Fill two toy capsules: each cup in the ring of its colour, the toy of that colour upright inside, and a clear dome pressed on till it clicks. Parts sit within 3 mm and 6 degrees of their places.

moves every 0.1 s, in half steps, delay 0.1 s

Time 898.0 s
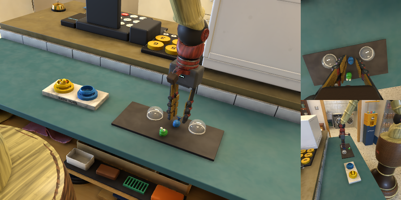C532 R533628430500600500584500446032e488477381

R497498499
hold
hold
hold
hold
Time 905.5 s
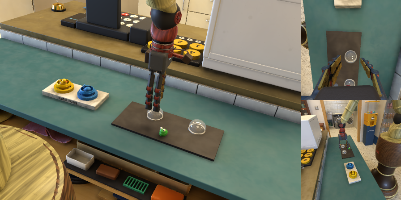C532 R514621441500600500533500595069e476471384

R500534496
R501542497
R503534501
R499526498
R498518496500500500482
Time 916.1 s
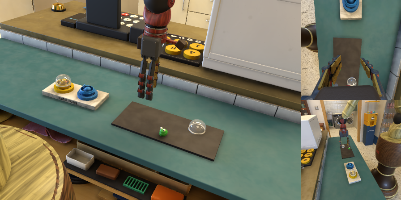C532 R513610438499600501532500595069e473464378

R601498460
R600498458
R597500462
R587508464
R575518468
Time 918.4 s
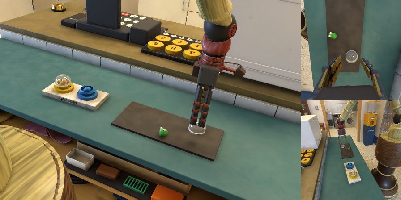C532 R548621426500600500532500595069e494477376

R500532504
R499542503
R498536501
R497526499
R497514499501500497483
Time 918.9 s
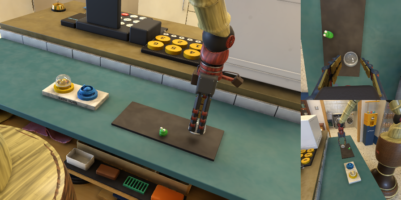C532 R548631426499600500532500595069e498483379

R497506499
R497502499
hold
R497498499
hold
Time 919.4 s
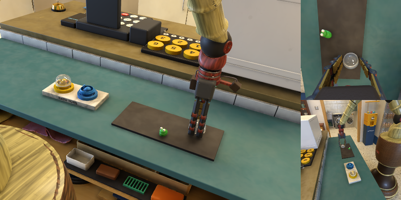C532 R549632426500600500532500595054e498484379

hold
hold
hold
R497478499
R497456499
R494428501
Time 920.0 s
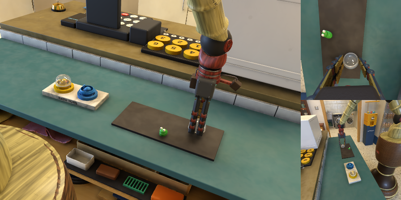C532 R549628427500600501532499595053e496481378

R482416504
R459420516
R430440525
R412466534
R405486538
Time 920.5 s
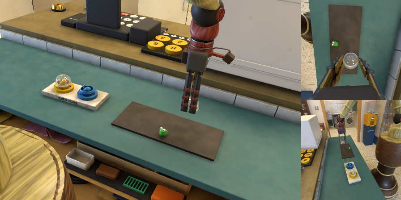C532 R535612431501600501532499595053e484469376

R400496537
R400498537
R399498536
R399498536
R402496537
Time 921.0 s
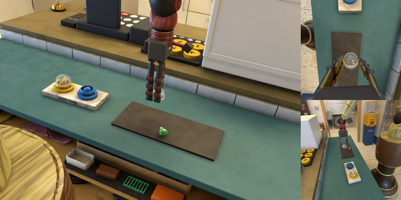C532 R508612441501600500533500595053e470465381

R402496537
R402496537
R402496537
R402498537
R402498537
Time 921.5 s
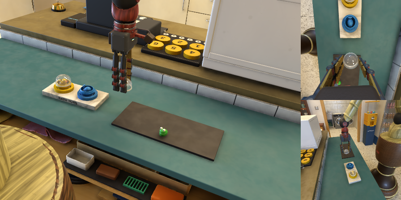C532 R481612451501600500533500595053e457464385

R402498537
R406500535
R413506531
R425514528502500504500
R449524518
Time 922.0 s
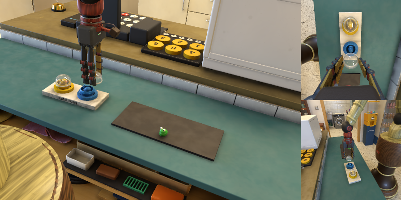C532 R456614460501600500533500595053e445466391

R475532508
R492530502
R499524498
R501514497
R501508497
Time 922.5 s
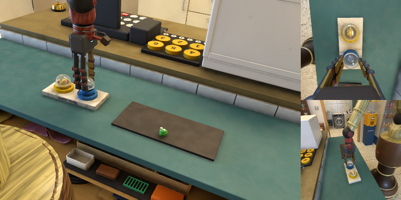C532 R453621461500600500533500595053e444470395

hold
hold
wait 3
R503498496
hold
R503496496
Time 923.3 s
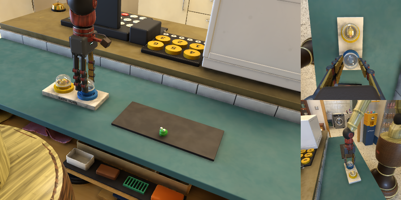C532 R453622461500600500533500595053e444471396

hold
hold
R501498497
R502500499
R502502499
R501504497
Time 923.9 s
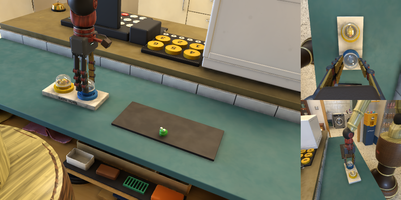C532 R453623461500600500533500595053e444471396

R500504496
R501502497
R501502497
R501502497
hold
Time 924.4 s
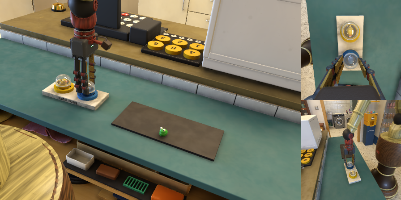C532 R453624461500600500533500595053e444472397

hold
R501500497500500500511
hold
hold
hold
hold
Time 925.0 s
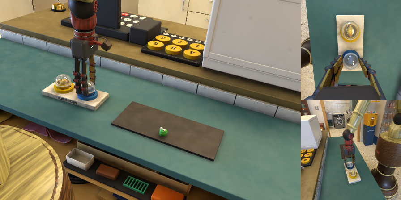C532 R453625461500600500533500595064e444473397

hold
hold
hold
R501482497
R501470497500500500472
R501462497
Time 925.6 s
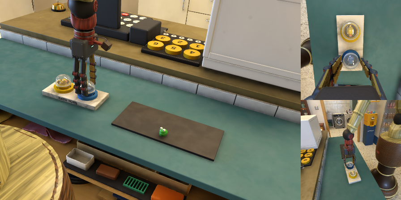C532 R453623461500600500533500595064e444471395

R500464496500500500460
R500472500500500500460
R499482498500500500460
R501492497500500500460
R501494497500500500460
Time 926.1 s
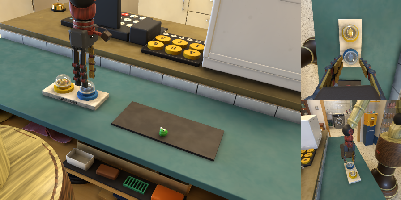C532 R453616461500600500533500595050e444467393

R501498497500500500468
R501500497
R501502497
R501504497
R500506496
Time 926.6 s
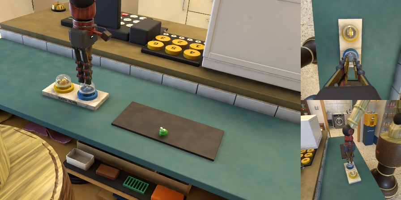C532 R453617461500600500533500595014e444468393

R499510494
R501514493
R501518493
R500522491
R500524491
